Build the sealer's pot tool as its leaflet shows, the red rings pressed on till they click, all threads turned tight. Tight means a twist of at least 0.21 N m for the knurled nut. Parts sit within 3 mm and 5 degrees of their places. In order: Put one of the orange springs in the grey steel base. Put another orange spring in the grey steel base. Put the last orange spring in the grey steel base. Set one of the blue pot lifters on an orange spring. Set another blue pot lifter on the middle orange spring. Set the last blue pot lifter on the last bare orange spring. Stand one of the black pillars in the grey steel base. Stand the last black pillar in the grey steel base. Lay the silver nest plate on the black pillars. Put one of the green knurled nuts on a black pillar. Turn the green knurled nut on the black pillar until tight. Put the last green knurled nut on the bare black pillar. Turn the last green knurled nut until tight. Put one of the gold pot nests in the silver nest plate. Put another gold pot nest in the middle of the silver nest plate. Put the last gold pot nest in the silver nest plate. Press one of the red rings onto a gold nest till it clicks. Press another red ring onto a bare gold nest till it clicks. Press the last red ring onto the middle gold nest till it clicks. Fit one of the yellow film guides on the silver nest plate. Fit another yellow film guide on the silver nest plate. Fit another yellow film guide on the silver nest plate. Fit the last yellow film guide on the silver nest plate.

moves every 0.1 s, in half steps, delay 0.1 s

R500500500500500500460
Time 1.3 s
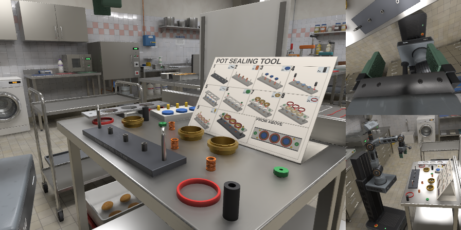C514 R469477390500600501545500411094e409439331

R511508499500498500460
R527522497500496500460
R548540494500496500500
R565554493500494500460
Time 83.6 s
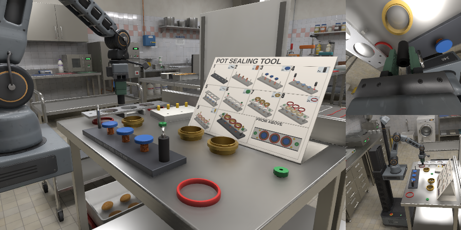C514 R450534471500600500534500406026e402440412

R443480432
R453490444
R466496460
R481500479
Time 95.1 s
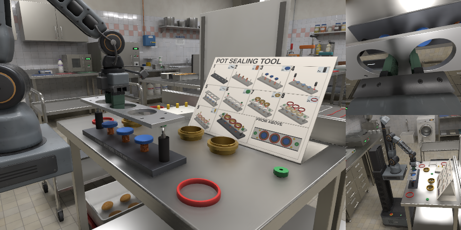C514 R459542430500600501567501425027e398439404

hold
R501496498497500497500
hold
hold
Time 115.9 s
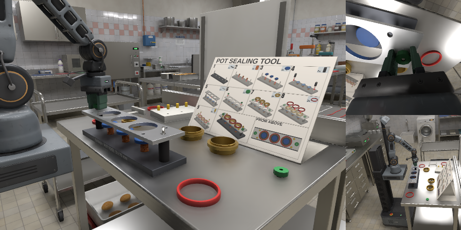C514 R436546455500600500410500545032e397439406

hold
hold
hold
hold
R500500500500450500500
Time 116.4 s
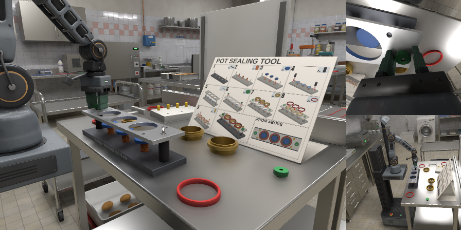C514 R436546455500600500410500545040e397439406

R500500500500400500500
R500500500500378500500
R500500500502376501500
R501500498502376501500
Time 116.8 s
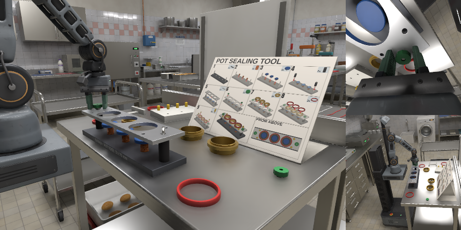C514 R436546455500600500406500467040e397439406

R501500498500376500500
R500500500500376500500
R500500500500376500500
R500500500502378501500
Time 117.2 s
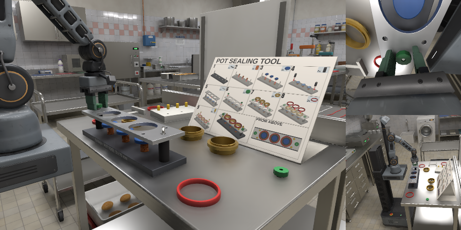C514 R436546455500600500457500410040e397439406

R500500500500378503500
R502500501499376502500
R502500501500376500500
R500500500500376500500
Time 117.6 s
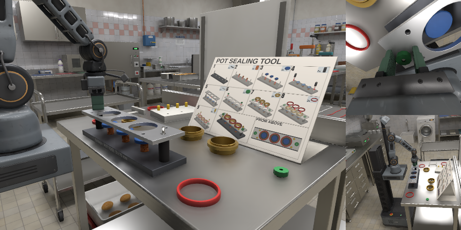C514 R437546456500600500554500416040e397439406

R498500499502378501500
R500500500502378501500
R500498500500376500500
R500498500500376500500
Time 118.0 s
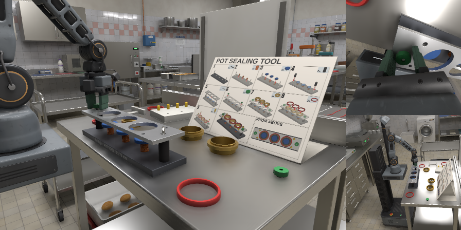C514 R436546455500600500599500490040e397439406

R500500500500376500500
R500500500500378500500
R500500500500378500500
R500500500502376501500
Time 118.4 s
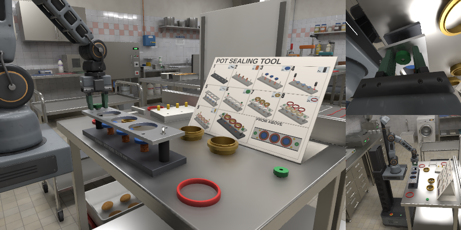C514 R436546455500600500570500571040e397439406

R500500500502376501500
R500500500500376500500
R500500500500376500486
R500500500500378500500
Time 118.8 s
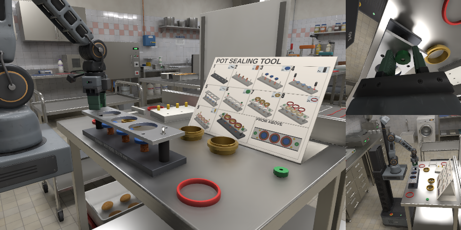C514 R436546455500600500498500600040e397439406

R501500498500386500500
R501500498500426500500
hold
R500500500500496500500
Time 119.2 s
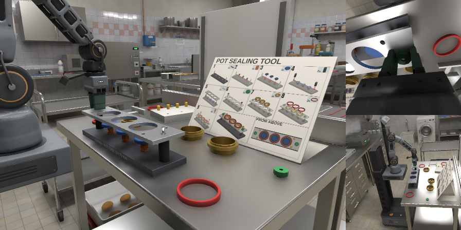C514 R436546455500600500438500578031e397439406

R500500500500500500493
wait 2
R500500500500546500500
R500500500500592500500
R500500500500614500500
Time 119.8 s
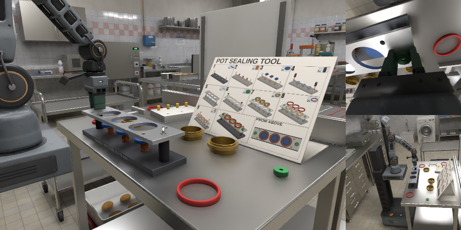C514 R436546455500600500456500590031e397439406

R500500500500614500500
R500500500500614500500
R500500500498614499500
R502500501498616499500
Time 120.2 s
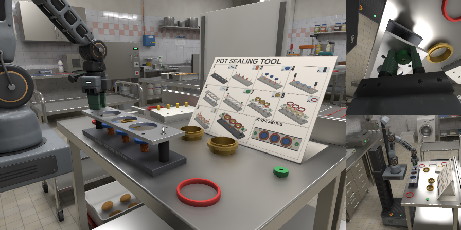C514 R436546455500600500536500593031e397439406

R502500501500616500500
R502500501500614500500
R502500501498614499500
R502500501498614499500
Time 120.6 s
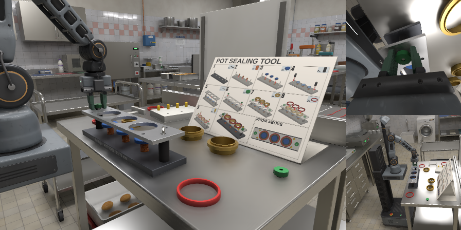C514 R436546455500600500589500545031e397439406

R502500501500614500500
R502500501500614500500
R502500501498616499500
R502500501498616499500
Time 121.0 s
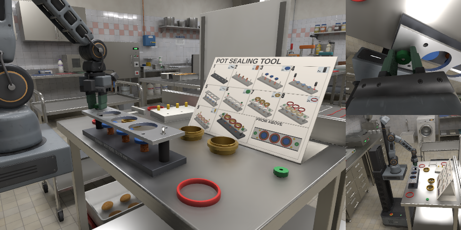C514 R436546455500600500589500454031e397439406

R502500501500614497500
R502500501500614497500
R502500501498614499500
R502500501498614499500
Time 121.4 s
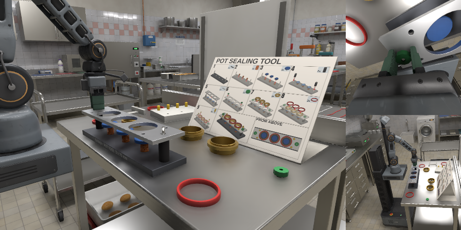C514 R436546455500600500526500403031e397439406

R502500501498614499500
R502500501498614499500
R502500501498616499504
R502500501498616499500
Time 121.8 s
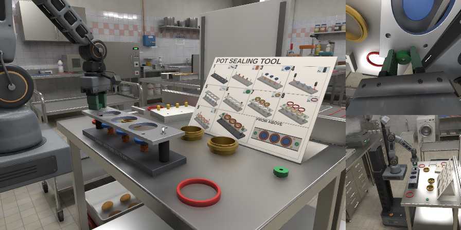C514 R436546455500600500446500416031e397439406

R502500501498614499500
R502500501498614499500
R502500501500614500500
R502500501500614500500
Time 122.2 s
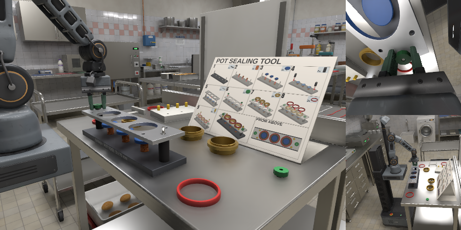C514 R436546455500600500401500484031e397439406

R502500501498608499510
R502500501498568499508
R498500499500526500500
R498500499
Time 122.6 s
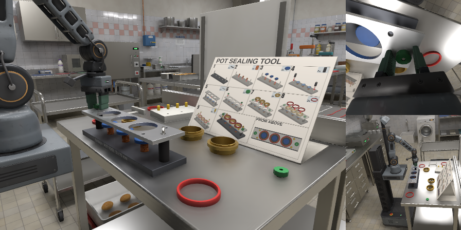C514 R437546456500600500410500544041e397439406

hold
hold
hold
hold
R500500500500450500500
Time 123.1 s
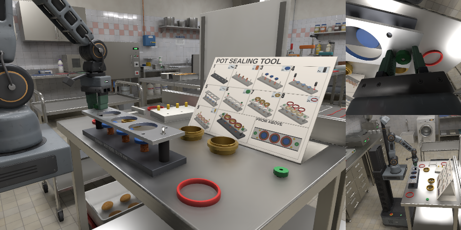C514 R436546455500600500410500544039e397439406

R500500500500400500500
R500500500500378500500
R500500500502376501500
R500500500502376501500
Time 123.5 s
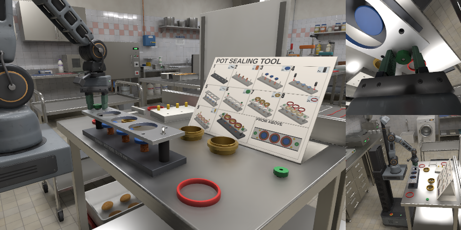C514 R436546455500600500403500478039e397439406

R501500498500378500500
R500500500500378500500
R500500500500376500500
R500500500502376501500
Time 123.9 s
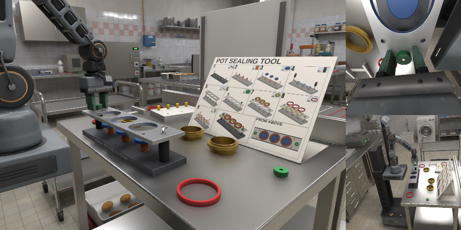C514 R436546455500600500447500415039e397439406

R500500500500376503500
R500500500499376502500
R502500501500376500500
R500500500500378500500
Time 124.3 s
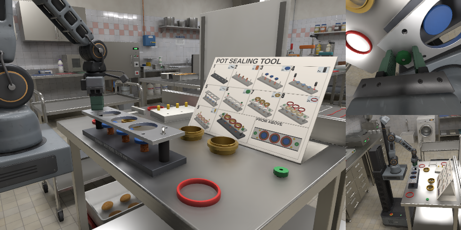C514 R436546455500600500544500410039e397439406

R500500500502378501500
R500500500502376501500
R500500500500376500500
R501500498500378500500
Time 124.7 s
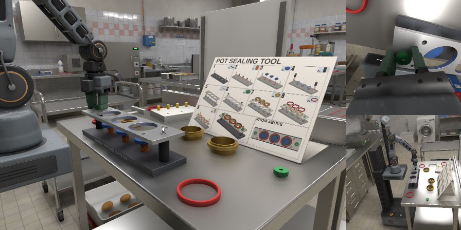C514 R436546455500600500598500479039e397439406

R500500500500378500500
R500500500500376500500
R500500500500376500500
R500500500502376501500
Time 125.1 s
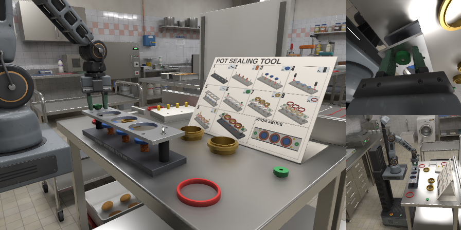C514 R436546455500600500577500563039e397439406

R500500500502376501500
R500500500500378500500
R500500500500378500487
R500500500500376500500
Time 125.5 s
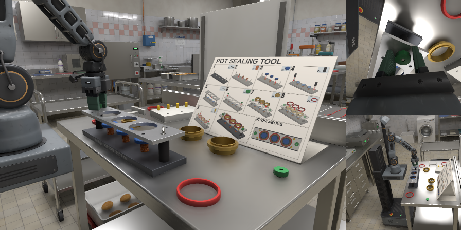C514 R436546455500600500499500600039e397439406

R501500498500384500500
R500500500500426500500
hold
hold
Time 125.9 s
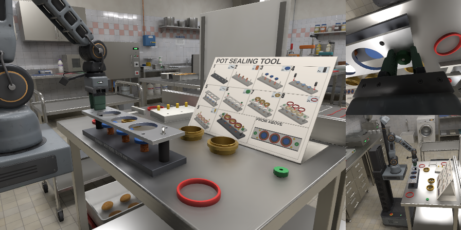C514 R436546455500600500438500578031e397439406

hold
R500500500500500500493
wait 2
R500500500500546500500
R500500500500592500500
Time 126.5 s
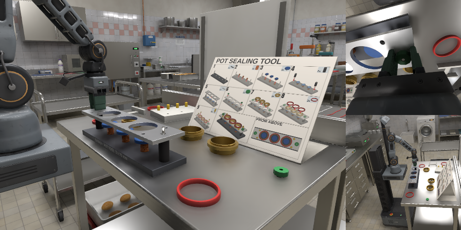C514 R436546455500600500447500585031e397439406

R500500500500614500500
R500500500500614500500
R500500500500614500500
R500500500500614500500
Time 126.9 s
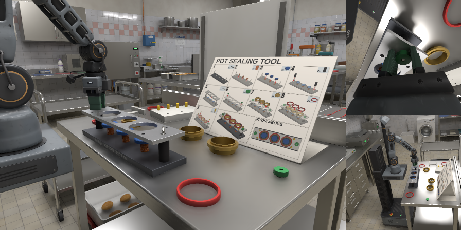C514 R437546455500600500516500599031e397439406

R499500502498616499500
R499500502498616499500
R500500503500614500500
R500500503500614500500
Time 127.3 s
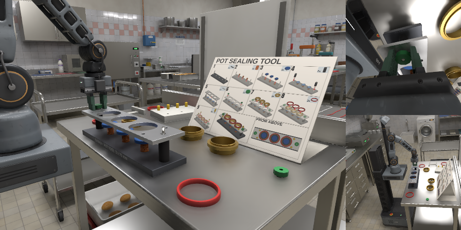C514 R436546455500600500589500545031e397439406

R500500503500614500500
R500500503500614500500
R500500503500614500500
R502500501498616499500
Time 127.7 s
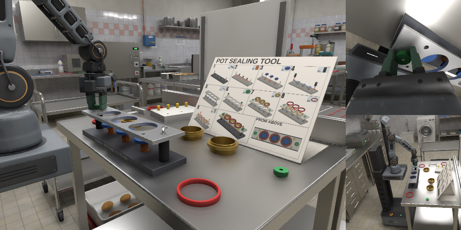C514 R436546455500600500593500464031e397439406

R502500501498616499500
R502500501498614499500
R502500501500614497500
R502500501500614497504
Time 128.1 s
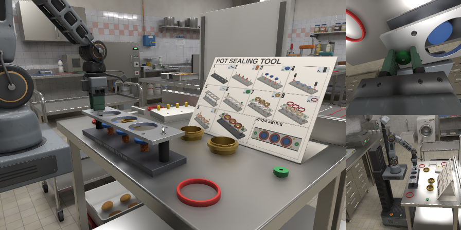C514 R436546455500600500545500411031e397439406

R502500501498614499500
R502500501500614500500
R502500501498616499500
R502500501498616499500
